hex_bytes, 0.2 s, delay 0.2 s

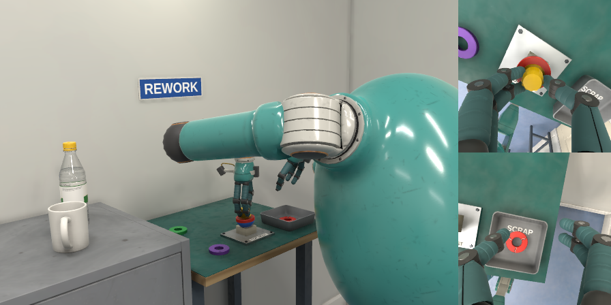R 174 341 1373, -31 90 29, 56 -8 82, 69, tips 0 -44 145, 12 42 147, -12 42 146. L 38 385 1231, 0 100 0, 33 0 94, 19, tips 0 17 145, 12 -20 147, -12 -17 146. Base. Camera 1264, 0 17 99, 100 3 0

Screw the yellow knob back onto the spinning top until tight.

8008008008008008007308008008008008008008008008007FD8018067FF7FED3DF8280080D8018007F2802800800800800800800
